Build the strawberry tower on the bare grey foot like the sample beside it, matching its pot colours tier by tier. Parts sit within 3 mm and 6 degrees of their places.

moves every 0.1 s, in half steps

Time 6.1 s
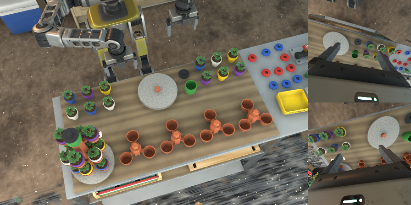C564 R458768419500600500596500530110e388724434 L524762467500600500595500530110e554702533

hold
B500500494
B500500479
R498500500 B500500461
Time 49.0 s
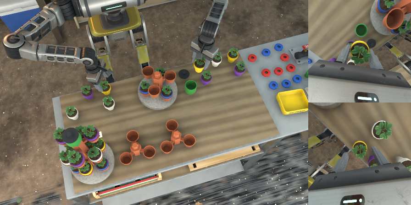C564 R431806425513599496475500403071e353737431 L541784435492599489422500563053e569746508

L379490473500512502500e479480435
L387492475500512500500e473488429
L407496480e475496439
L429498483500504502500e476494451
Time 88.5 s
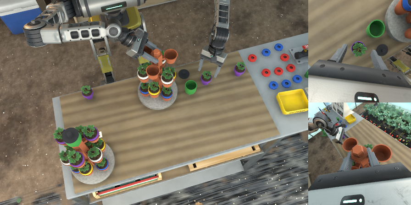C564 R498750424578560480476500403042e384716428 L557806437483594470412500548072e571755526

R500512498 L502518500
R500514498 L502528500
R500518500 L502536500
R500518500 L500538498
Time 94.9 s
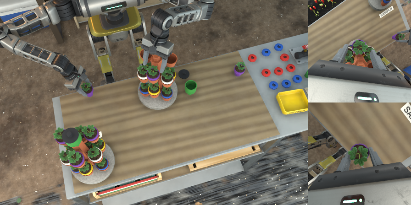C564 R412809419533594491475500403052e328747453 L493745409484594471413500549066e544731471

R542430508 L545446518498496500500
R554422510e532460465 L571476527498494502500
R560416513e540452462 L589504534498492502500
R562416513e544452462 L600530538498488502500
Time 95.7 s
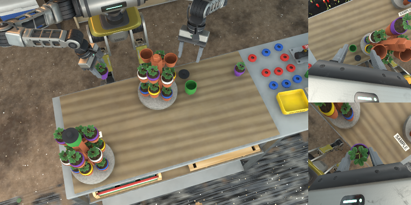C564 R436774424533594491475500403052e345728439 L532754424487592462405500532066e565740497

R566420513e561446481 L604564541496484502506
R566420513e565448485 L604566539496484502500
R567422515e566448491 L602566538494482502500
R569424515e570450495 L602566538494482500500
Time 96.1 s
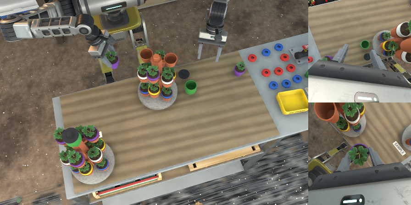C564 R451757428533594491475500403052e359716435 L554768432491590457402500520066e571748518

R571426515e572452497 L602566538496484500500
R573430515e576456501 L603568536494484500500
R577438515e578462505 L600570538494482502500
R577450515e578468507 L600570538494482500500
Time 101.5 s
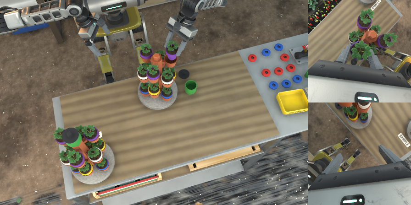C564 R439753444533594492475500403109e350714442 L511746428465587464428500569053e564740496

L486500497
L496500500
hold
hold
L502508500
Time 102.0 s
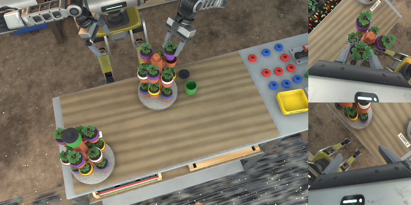C564 R439753444533594492475500403109e350714442 L510746428465587464428500569053e564740495

L504518500
L504528500e507508514
L502534500
L500536500
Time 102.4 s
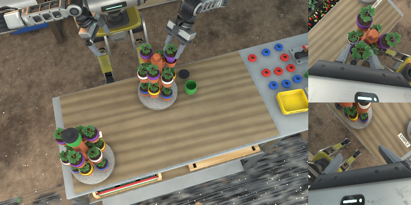C564 R439753444533594492475500403109e350714442 L511751428465587464428500569053e565741498

L500534500
L500526500
L500518500
hold
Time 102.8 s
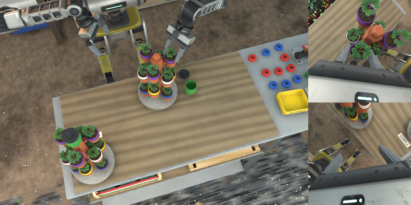C564 R439753444533594492475500403109e350714442 L511757428465587464428500569053e566744499

L500502500500500500513
hold
hold
hold
L500498500
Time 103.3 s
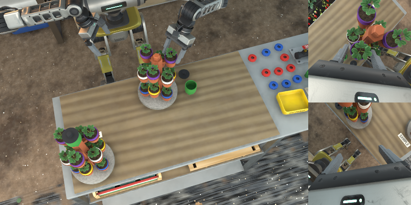C564 R439753444533594492475500403109e350714442 L511758428465587464428500569066e566744499

L500490500
L500476500
L500452500
L502432500
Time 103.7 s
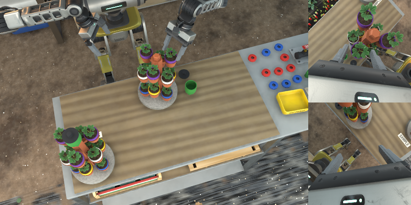C564 R439753444533594492475500403109e350714442 L511750428465587464428500569066e565742498

L512424499500498500500
L524428499500494500500
L542452498500492500500
L556484496500490500500
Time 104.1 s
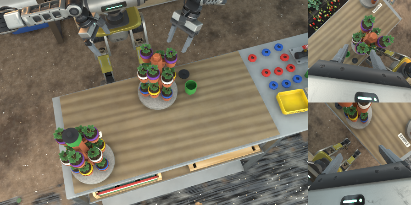C564 R439753444533594492475500403109e350714442 L517738427467587463425500566066e563736496

L574518495500486500500
L584544494500482498500
L572562491500482498500
L551574488500482500510
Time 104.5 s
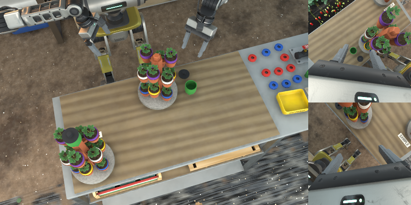C564 R439753444533594492475500403109e350714442 L533748426472587459417500556066e567741503

L528590489500480500500e514530541
L514604491500478500500e512530541
L506616494498478500500e510532540
L504622496498478500500
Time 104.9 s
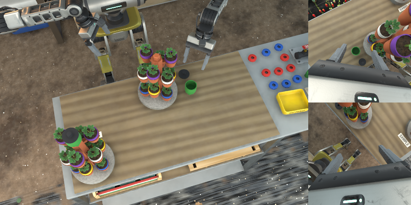C564 R439753444533594492475500403109e350714442 L536771424479587455409500543076e570748511

L504624498500476500500
L504622498500476500500
L502614498500480500500
L502604500500486500500
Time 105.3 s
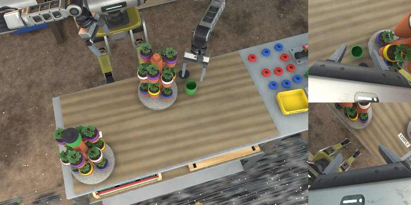C564 R439753444533594492475500403109e350714442 L536796424486587452404500528076e570755517

L502586500500490500500
L502568500
L500546500500498500500
L500528500
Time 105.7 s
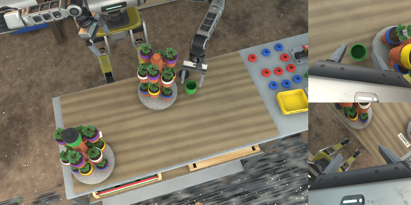C564 R439753444533594492475500403109e350714442 L537809424488587451403500524076e570759517

L500512500
hold
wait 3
L502508500
L502520500
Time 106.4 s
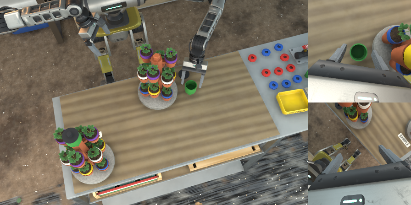C564 R439753444533594492475500403109e350714442 L537811424488587451403500524076e570759517

L502534502
L502542502
L500536500
L500524500
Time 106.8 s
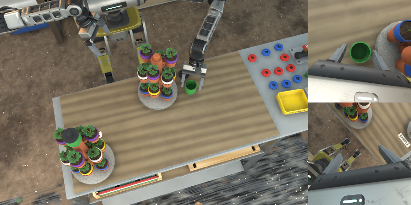C564 R439753444533594492475500403109e350714442 L537818424488587451403500524076e570761517

L500512500
L500504500500500500477
hold
hold
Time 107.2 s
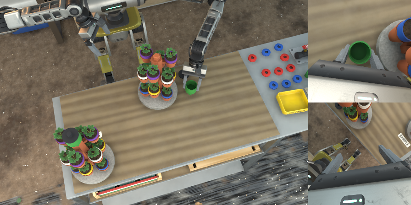C564 R439753444533594492475500403109e350714442 L537820424488587451403500524057e570762517

hold
L500498500
L500488500500500500495
L500472500
L498448500e504478504
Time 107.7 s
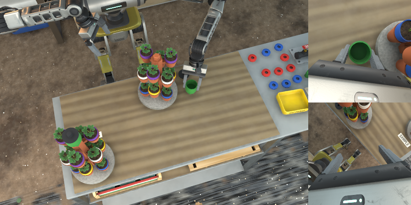C564 R439753444533594492475500403109e350714442 L537817424488587451403500524057e570761517

L498424500500502500500
L500398500500506500500
L498380500500512500500
L496372500500516500500
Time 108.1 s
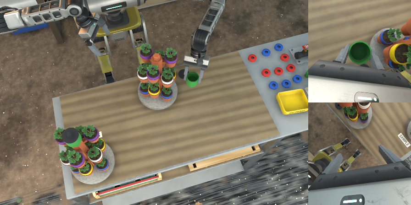C564 R439753444533594492475500403109e350714442 L537800424487586451404500527057e570755517

L496372502502518500500
L496370502502520500500
L494370500500520500500
L492370500500520500500e492460462
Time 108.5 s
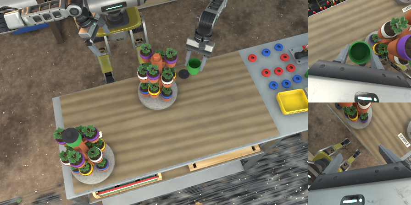C564 R439753444533594492475500403109e350714442 L536769424479587455409500542057e570749511

L490372500500518500500e488454457
L490376500500518500500e482450451
L488388499500518500500
L484406501500514500500
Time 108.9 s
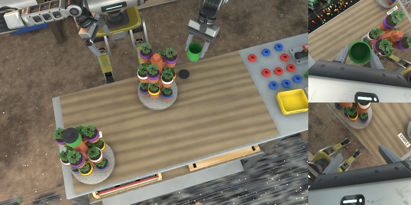C564 R439753444533594492475500403109e350714442 L534745424474587458415500553057e566739501

L480428501500510500500
L468456499500510500500
L450476498498510500500
L424488497498510500500
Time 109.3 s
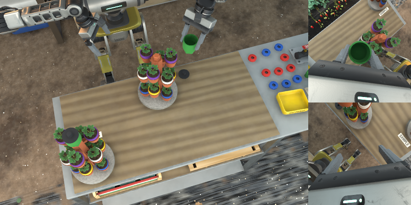C564 R439753444533594492475500403109e350714442 L526731424470587460421500561057e562733495

L402492496500514500500
L390496495500514500500
L390500493500512500500
L408510496500508500500
